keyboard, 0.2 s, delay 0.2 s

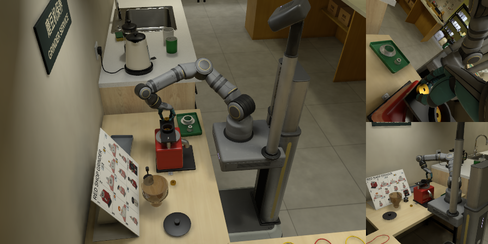R -95 1034 1331, 0 100 -1, 97 0 25, 20, tips 13 22 104, 20 55 106, 5 55 105. Base. Camera 1252, -1 62 78, 100 1 0

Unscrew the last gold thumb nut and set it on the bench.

> r6 e24 z5 thumb 0 -2 0 index -1 1 0 middle 0 2 0
